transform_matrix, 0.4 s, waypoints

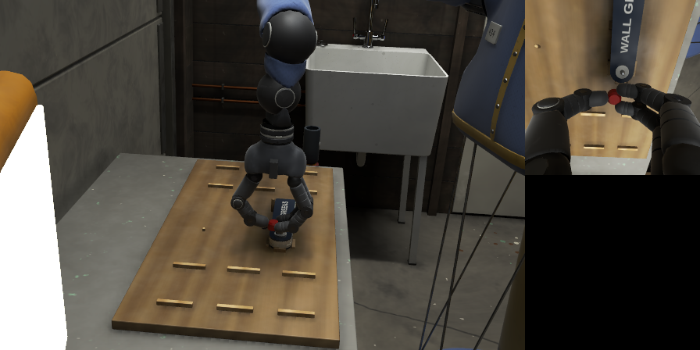R 662 162 73, 0 -1 -100, -97 25 0, 10, tips 0 -18 158, 15 15 160, -15 15 160. Base. Camera 865 1174 606, -16 -91 -38, -99 16 4
matrix: -0.254 -0.967 0.001 0.662 -0.967 0.254 -0.009 0.162 0.009 -0.003 -1.000 0.073; gripper: 0.010; thumb: 0.000 -0.018 0.158; index: 0.015 0.015 0.160; middle: -0.015 0.015 0.160
base: 0.000 0.000 0.000

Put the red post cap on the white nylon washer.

matrix: -0.255 -0.967 -0.009 0.650 -0.967 0.255 0.000 0.145 0.003 0.009 -1.000 0.070; gripper: 0.000; thumb: 0.000 -0.014 0.156; index: 0.015 0.012 0.159; middle: -0.015 0.011 0.157
